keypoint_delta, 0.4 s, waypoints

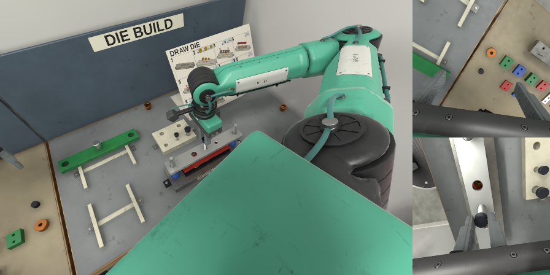R -3 527 394, 1 100 -1, -54 2 84, 21. L -494 433 195, 0 100 0, -57 0 -82, 110. Base. Head -47 53. Camera 686, 0 80 60, 100 0 0

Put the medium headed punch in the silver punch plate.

R500510500488500518511499483 L500500500 B500500500 E501500
